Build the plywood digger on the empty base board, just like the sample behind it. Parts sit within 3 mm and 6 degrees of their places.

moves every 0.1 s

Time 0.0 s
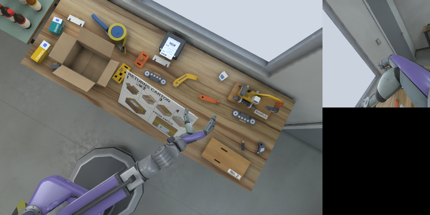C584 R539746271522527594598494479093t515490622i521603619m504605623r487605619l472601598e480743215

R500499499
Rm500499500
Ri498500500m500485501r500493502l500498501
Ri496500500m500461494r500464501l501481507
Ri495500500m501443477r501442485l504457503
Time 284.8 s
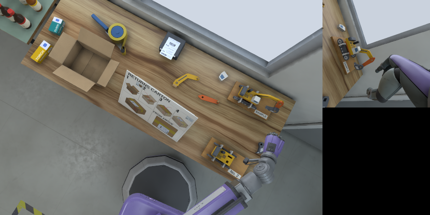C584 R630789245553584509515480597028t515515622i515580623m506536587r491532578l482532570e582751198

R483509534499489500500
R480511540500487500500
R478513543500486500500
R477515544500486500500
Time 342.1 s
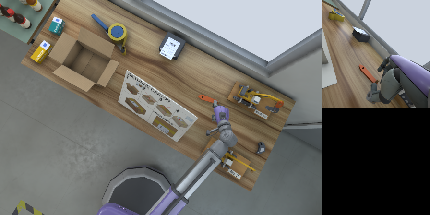C584 R570834284489598517505483598019t517522605i517575605m506536587r492531578l482533570e562790227

R493526541490516512500
R493529539490516511500
R493529535492515508500
R495526525494511506500
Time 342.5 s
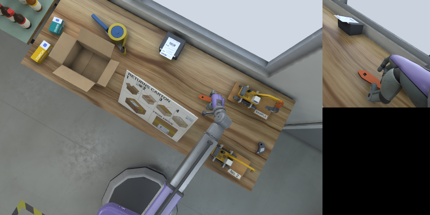C584 R567846300477597507527499596019t517522605i517575605m506536587r492531578l482533570e560797247

R497521516496508504500
R498512507498504502500
R499505502
R500500499500500500500
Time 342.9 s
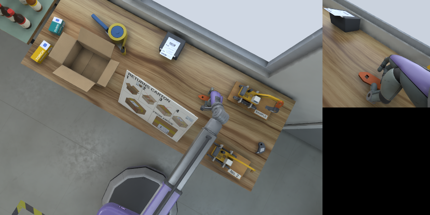C584 R566851303474597505532503595019t517522605i517575605m506536587r492531578l482533570e559801252

R500499499
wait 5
R500498498
hold
hold
hold
R500500499
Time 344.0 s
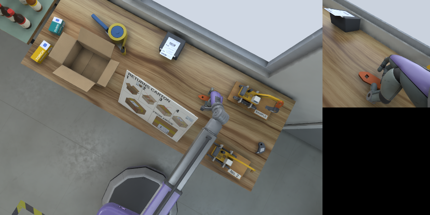C584 R566851303475597505532503595019t517522605i517575605m506536587r492531578l482533570e559801252

R500503499
R499504499
R499505499
R499504499
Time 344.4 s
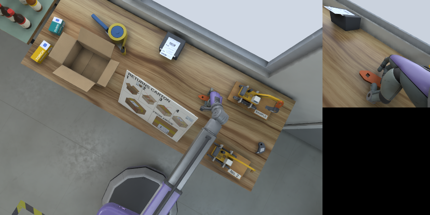C584 R566853303474597505532503595019t517522605i517575605m506536587r492531578l482533570e559803252

R500504499499500500500
R500504499
R500505499500500500500
R500504499
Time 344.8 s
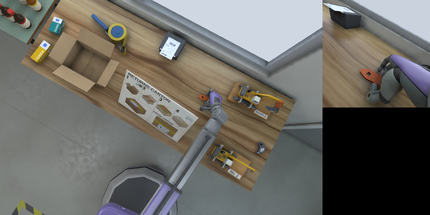C584 R566855303474597505532504595019t517522605i517575605m506536587r492531578l482533570e559805252

R500503499
R500502499
R500502499
R500501499
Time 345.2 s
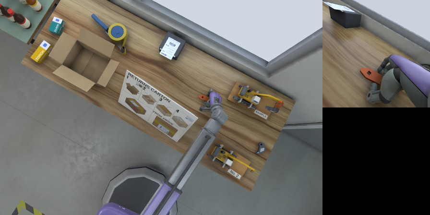C584 R566856303475597505532503595019t517522605i517575605m506536587r492531578l482533570e559806252

R500499499t500499500
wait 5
Rt500501500
Rt500504499i500496500
Rt500505499i500495500
R500500499
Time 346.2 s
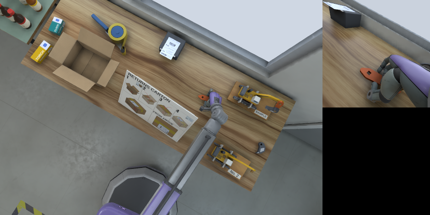C584 R566856303475597505532504595014t517525604i517571605m506536587r492531578l482533570e559806252

Rt501503500i501495500
Ri501495500
Rt500502500
Ri499500500
Rt500500499i500498499m500500499r500500499l501500500
Rt500502498i500496498m500498496r500499496l501499497
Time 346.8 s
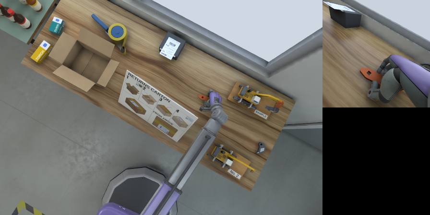C584 R566857303475597505532504595010t517527604i518567605m506536586r492531578l482533570e559806252

Rt500502499l502499496
Rt500504499i501495499m500498496r500499496
R499499499t500502500i500497500m500498496r500499496l501499496
Rt500501500m500499496r500499496
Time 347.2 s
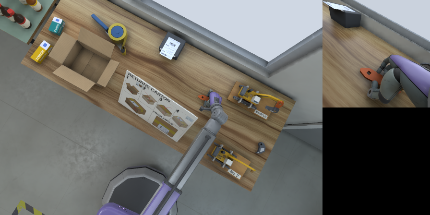C584 R566857303474597505532504595007t518528604i518567605m506533581r492530573l483531564e559806252

Rr500499496
Rm500500498r500500497
Rt500502499i501497499
Ri501496498m500500498r500500498l501500500
Rm500500497r500500497l501500499
Rt500503499m500500497l501500498
R500500499m500499497r500500496
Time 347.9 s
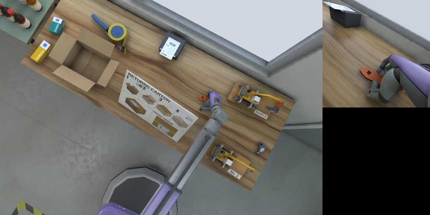C584 R566857303474597505532504595007t518528604i518567605m507533575r492529568l483531561e559806252

Rl500500498
R500499499m500500498r499500497
R500496499
R500492499
R500489499t500501499i500497499m500500501l501500501
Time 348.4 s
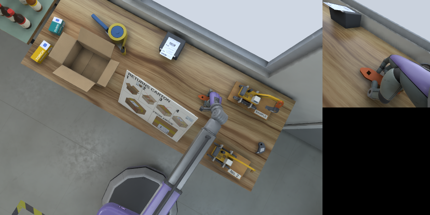C584 R566855302474597505532504595007t518528604i518566605m507533573r492529567l483531559e559805252

R500488499m500500503r500501500l501500503
R500485499m500500504r500501501
R502480497502501499500r500500502l501501504
R507471491503503497500r500500501
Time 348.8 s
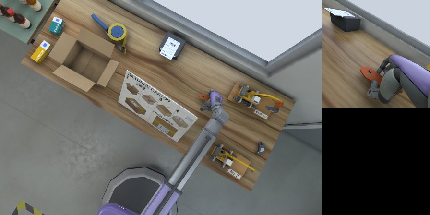C584 R566849302475597506533503595007t518528604i518566605m507533576r492530569l483531561e559800251

R511465484504505495500
R515458479506506493500
R516456476507507492500
R517454474507508492500
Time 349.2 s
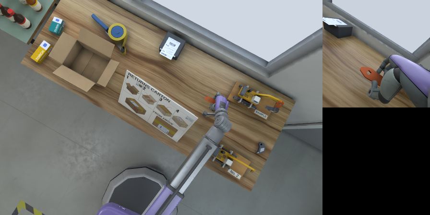C584 R573833295485598515540492591007t518528604i518566605m507533577r492530570l483531562e557788240

R515455472507508492500
R513455472507508491500
R511455472507507490500t499502498
R508456471507507489500r500500498l501500500
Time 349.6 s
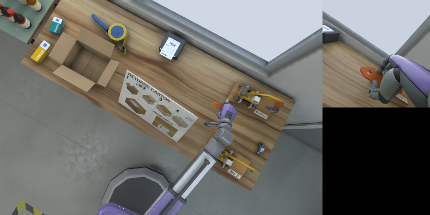C584 R579815284499597526548478585007t518528604i518566605m507533577r492530570l483531562e553776226

R506456471507507488500t500504498i501495499m500500498r500500497l501500499
R505455471508506488500m500500497r500500496l501500498
R505457471508506489500
R505457471508506489500m500500498r499500496
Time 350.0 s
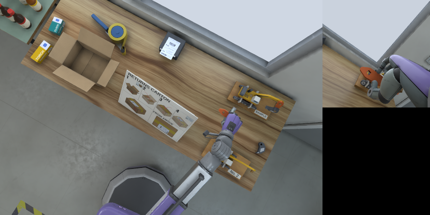C584 R582797273518592536551460577006t518528604i518566605m507533574r492530568l483531560e546767213

R505457471507506489500l501500499
R504459473507506489500
R504463475506505490500
R504471480505504493500
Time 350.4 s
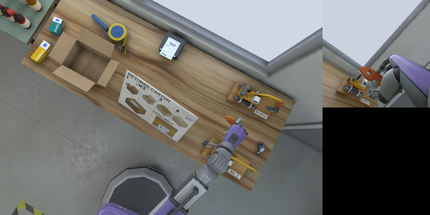C584 R585779262534584542549445568006t518528604i518566605m507533573r492530566l483531559e540759202

R504480486503503496500
R502490493
R500497498501500499500t499502498i500496498r500500499l501500502
Ri500497499m500500502r500500501l501500503
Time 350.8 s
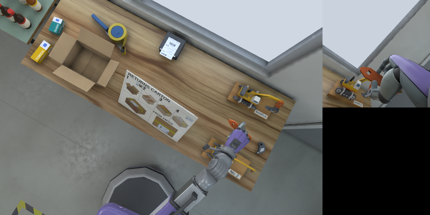C584 R586774258539581544549442565006t518528604i518566605m507533573r492530566l483531559e539757198

Rm500500503r500500502l501500504
Rm500501504
R500499499r499500501l500500503
hold
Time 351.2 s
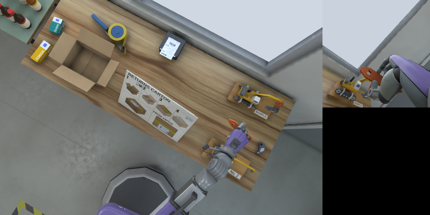C584 R586774258539581544548441565007t518528604i518566606m507534577r492530570l483531562e539757198

B504505500
B511513500
B519522500
B526529501
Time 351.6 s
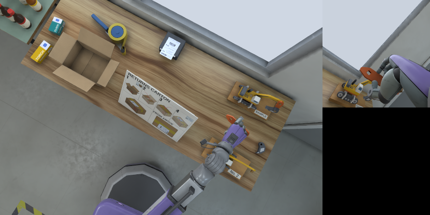C584 R582774266538581544548441565007t518528604i518566606m507534577r491530570l482530562e537757204

B531536501
B536541501
B540546501
B543549501
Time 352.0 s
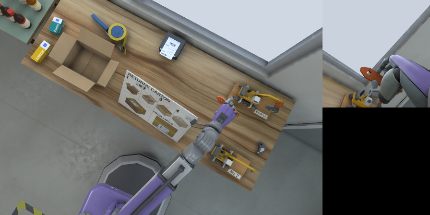C584 R571774288538581545548441565007t518528604i518566606m507534577r491530570l482530562e527757225

B544551500
B545551501
B542549501
B540546501
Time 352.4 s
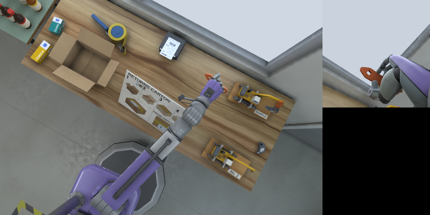C584 R558774315538581544548441565007t518528604i518566606m507534577r491530570l482530562e514757251

B536541501
B531535501
B525529500
B518521500
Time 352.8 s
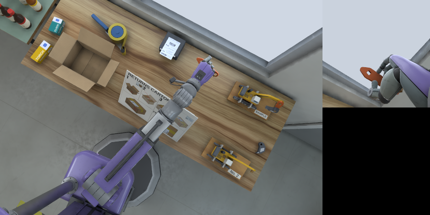C584 R550774332538581544548441565007t518528604i518566606m507534577r491530570l482530562e505757270

B511512500
hold
hold
hold
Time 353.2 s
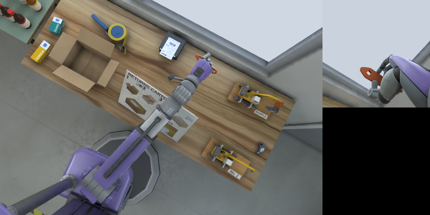C584 R549774334538581545548441565007t518528604i518566606m507534577r491530570l482530562e503757274

hold
hold
hold
R503499492501500502500
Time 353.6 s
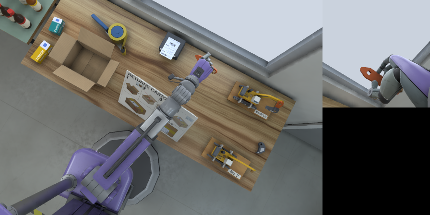C584 R549774334538581545548441565007t518528604i518566606m507534577r491530570l482530562e503757274

R506499483503501504500
R511498470505502505500
R514497460507503507500
R517497452509503508500
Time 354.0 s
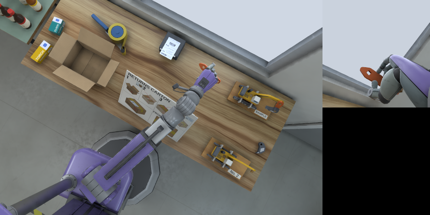C584 R554774321532580550555441559007t518528604i518566606m507534577r491530570l482530562e506758264

R517498449509504508500
R518499448509504508500
R518499449509504507500
R518500449509505507500
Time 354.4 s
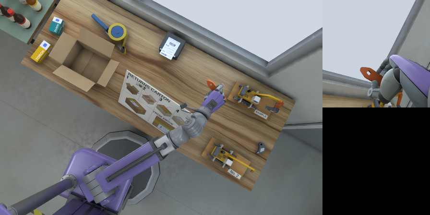C584 R561773300527576559564440548007t518528604i518566606m507534577r491530570l482530562e511760245

R517502449509505507500
R518504449509505507500
R518505450510505507500
R518507450510505507500
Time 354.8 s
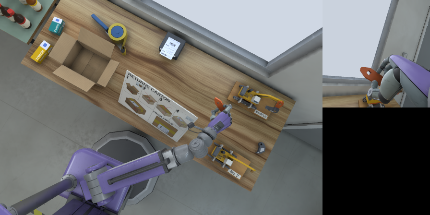C584 R568775279524569568574442534007t518528604i518566606m507534577r491530570l482530562e516764227

R518508450510505506500
R518509451510505506500
R518510451511506506500
R518512452511506506500
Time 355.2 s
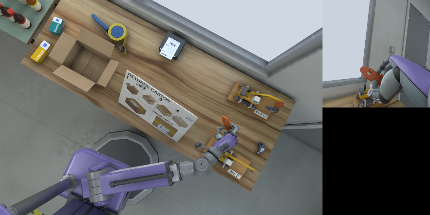C584 R576778259523560576581444519007t518528604i518566606m507534577r491530570l482530562e520771211

R517513452511505506500
R518514453512505506500t500502499i501496498
R518515454512505506500r500500499
R518517455512505505500
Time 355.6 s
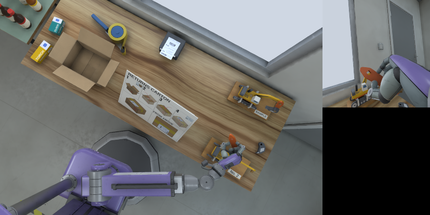C584 R584784240524548584586449505007t518528604i518566605m507534577r491530570l482530562e524779196

R517518456513505505500t499502499
R518520457514505504500
R518520459513505504500
R518521460513505504500
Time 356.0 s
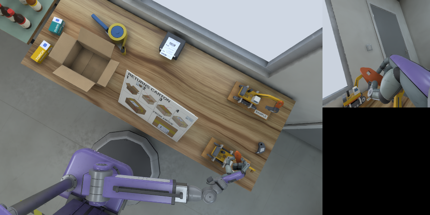C584 R592792222527532591589455489007t517528605i518566605m507534577r492530570l482530562e529790182

R518522462514505504500
R518525463515505503500
R519526465515505503500
R519526468515504502500
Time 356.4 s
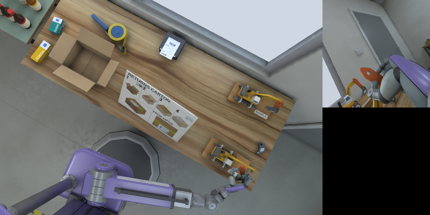C584 R600802207532513594590464474007t517528605i518566605m507534577r492530570l482530562e535804172

R520528471516504502500
R521528478516504501500
R521527485515503500500
R518521495513502500500
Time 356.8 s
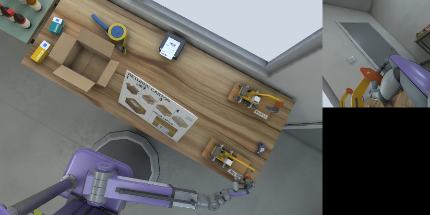C584 R609813198536492593589472463007t517528605i518566605m507534577r492530570l482530562e542820167

R513513503510500500500
R507505506
R502501504502500500500
hold
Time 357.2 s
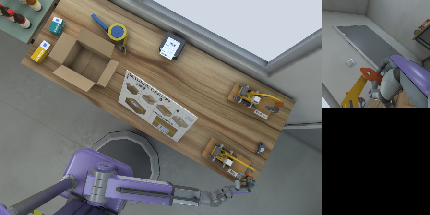C584 R612815200536485592589475461007t517528605i518566605m507534577r492530570l482530562e546826169

hold
R500499501
hold
Rt501502498i500497499m500500501
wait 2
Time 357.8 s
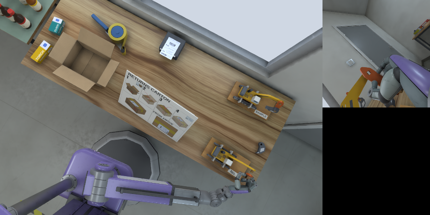C584 R612815200536486592589475461007t518528605i518566605m507534578r492530570l482530562e546826169

hold
hold
R499500501
hold
hold
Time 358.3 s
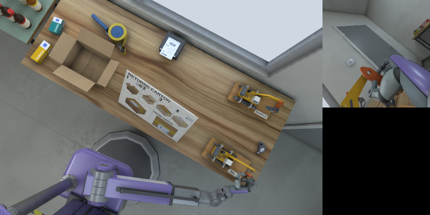C584 R611815200536486592589475461007t518528604i518566605m507534578r492530570l482530562e546826169

R499499501
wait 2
R500499501499499500500
R501499502498498500500
R502499503497497500500
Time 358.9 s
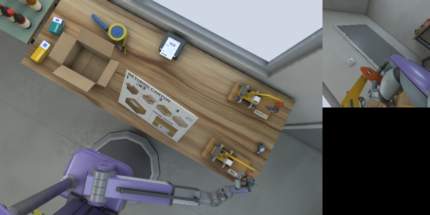C584 R612815200535487593589474463007t518528604i518566605m507534578r492530570l482530562e547826169

R503498504496496500500
R503498503496496500500
R501498502
R501499503
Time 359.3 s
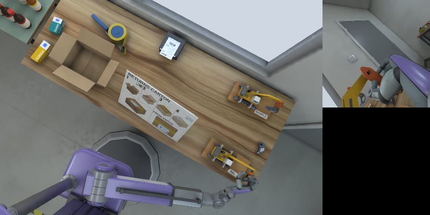C584 R613815201530491595591473468007t518528604i518566605m507534578r492530570l482530562e549824167

R501499505
R502499506
R502498506
R503498505
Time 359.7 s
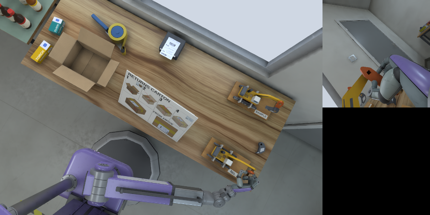C584 R614815204530491595591473468007t518528604i518566605m507534578r492530570l482530562e550824169

R503499505
R503499505
R502499505
R502500505
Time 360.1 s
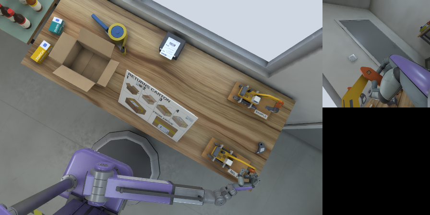C584 R615814205530491595591473468007t518528604i518566605m507534578r492530570l482530562e551824171

R501500505
hold
R500499502t499502498
hold
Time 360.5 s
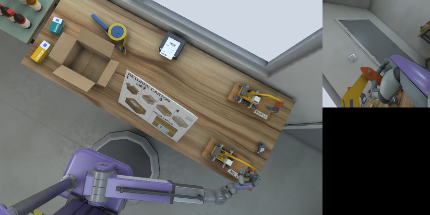C584 R616815207530491595591473468007t518528604i518566605m507534578r492530570l482530562e552824172

hold
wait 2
Rt499501499i500498499r500500499
Rt500499500i500499500r500500501l500500501
Ri500501500r499500500l499500500
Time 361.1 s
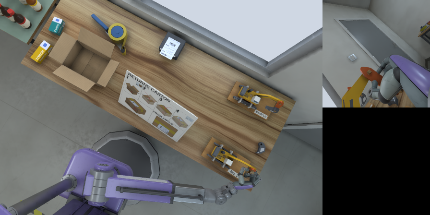C584 R616815207530491595591473468007t518528604i518566605m507534578r492530570l482530563e552824172

Rt500499500r500500499l500500499
Rt500499500i500502500r500500499l501500500
Rt500498500l501500500
Rt499495500i499505500m500500501r500500501l501500501
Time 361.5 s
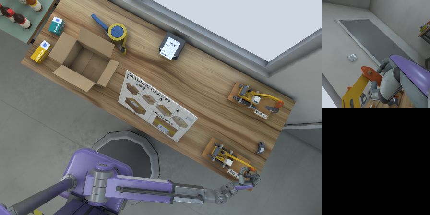C584 R616815207530491595591473468010t518526604i518568605m507534578r492530570l482530562e552824172

Ri499506500m500501503r500501503l500501502
Ri499504500m500502506l500502504
Rm500502506r500501503l500501504
Rm500502505r500501503
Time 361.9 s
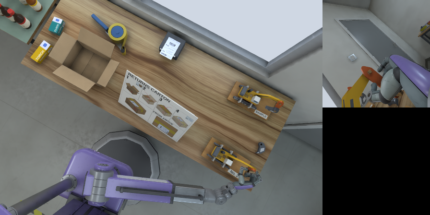C584 R616815207530491595591473468017t517522604i517574605m507535584r492531573l482532565e552824172

Rr500501503l500501502
Rl500501502
Rr500500502l500501504
Rr500500502
R499499499
R497500494
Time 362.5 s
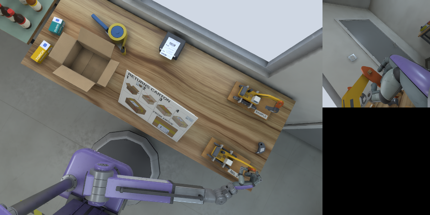C584 R616815207530491595591473468018t517522604i517574605m507536586r492531578l482532570e552824172

R496500489
R495501486
R495501485
R496500490
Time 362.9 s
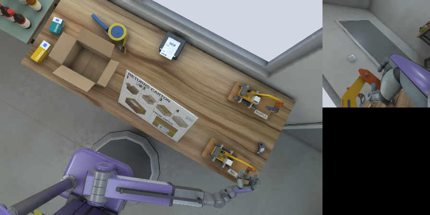C584 R614815201531491595591473468018t517522604i517574605m507536586r492532578l482533570e550825167

hold
R499499500
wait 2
Rt500499501i500501502
Rt501495507i499508509
